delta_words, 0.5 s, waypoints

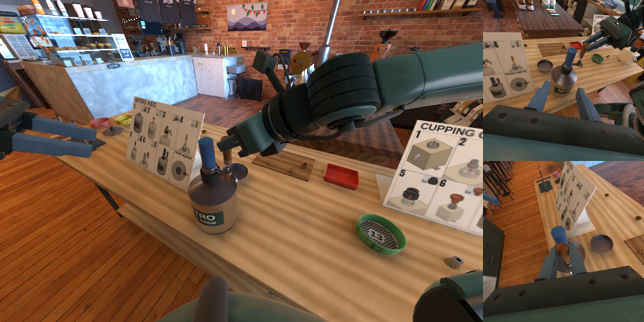R -27 170 288, -65 58 49, 61 0 80, 22. L -266 139 238, 74 52 42, 49 0 -87, 50. Base. Head -8 37. Camera 472, 0 60 80, 100 0 0

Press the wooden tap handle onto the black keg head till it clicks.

R left 1 down 20 near 4 tipnear 1 close 13 L right 0 B500500500
